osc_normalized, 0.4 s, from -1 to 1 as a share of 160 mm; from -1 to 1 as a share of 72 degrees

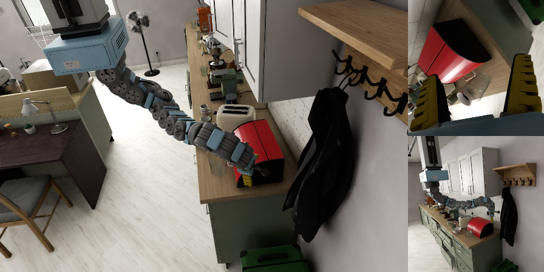R -210 -537 1244, 44 -30 -85, -75 41 -53, 92. Base. Camera -945 -359 2041, 79 1 -62, -8 -99 -11

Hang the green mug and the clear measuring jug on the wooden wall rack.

[0.277, -0.019, -0.153, -0.221, -0.104, 0.121, -1.00, 0.000, 0.000, 0.000]
